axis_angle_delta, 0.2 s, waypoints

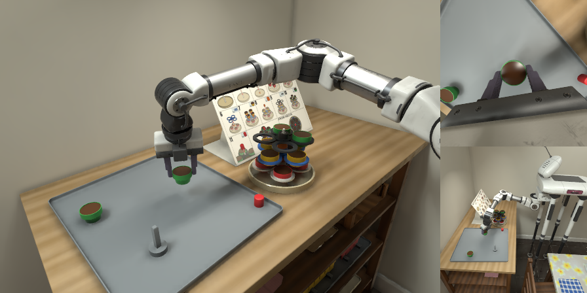R 739 291 90, 23 -13 -96, -51 -86 -1, 51. Base. Camera 179 615 482, 69 -56 -46, -65 -76 -4

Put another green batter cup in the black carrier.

position: -2.5 -4.5 2.0; rotation: -0.49 0.20 0.85 1.1; gripper: 4.7
base: 0.0 0.0 0.0
